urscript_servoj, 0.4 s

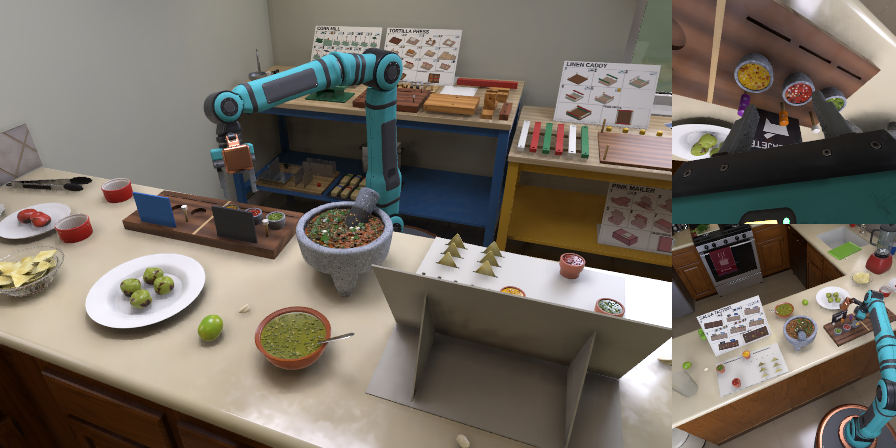R joints 9 -4 98 17 81 -73, 644 -31 116, 14 27 -95, -88 48 0, 66. Base. Camera 1301 983 738, -60 -59 -54, -68 73 -5
servoj([0.1639, -0.0678, 1.7024, 0.2972, 1.4077, -1.2726])
rq_move(102)
set_base([0.000, 0.000, 0.0000])

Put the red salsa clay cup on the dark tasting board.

servoj([-0.0011, -0.2053, 1.7989, 0.2775, 1.4029, -1.1009])
set_base([0.000, 0.000, -0.0002])
